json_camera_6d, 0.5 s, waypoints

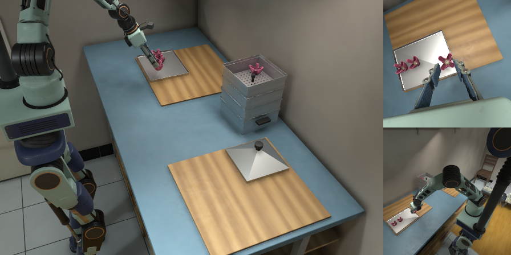R -174 -306 1682, 43 60 68, 27 63 -73, 43. Base. Camera 1822, 0 -76 -65
{"arm": {"position": [-0.174, -0.306, 1.682], "rotation": [0.862, -0.496, -0.109, 0.271, 0.631, -0.727], "gripper": 0.043}, "base": [0.000, 0.000, 0.000]}

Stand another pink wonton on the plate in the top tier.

{"arm": {"position": [-0.031, -0.322, 1.545], "rotation": [0.843, -0.533, -0.073, 0.329, 0.619, -0.713], "gripper": 0.040}, "base": [0.000, 0.000, 0.000]}
